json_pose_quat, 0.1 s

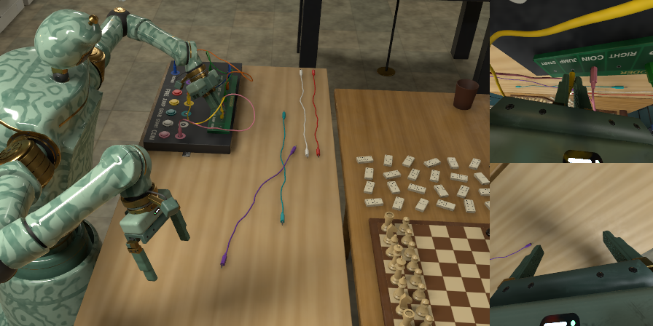R 489 -444 993, 32 -13 -94, -38 -92 -1, 110. L 506 337 839, 53 -29 -80, 49 87 1, 10. Base. Camera 693 -1248 1840, -5 80 -60, 100 7 1
{"right": {"position": [0.489, -0.444, 0.993], "rotation": [0.030, 0.965, -0.193, 0.173], "gripper": 0.110}, "left": {"position": [0.506, 0.337, 0.839], "rotation": [0.308, 0.240, 0.918, -0.078], "gripper": 0.010}, "base": [0.000, 0.000, 0.000]}

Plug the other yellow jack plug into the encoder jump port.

{"left": {"position": [0.506, 0.336, 0.833], "rotation": [0.305, 0.240, 0.918, -0.078], "gripper": 0.000}}
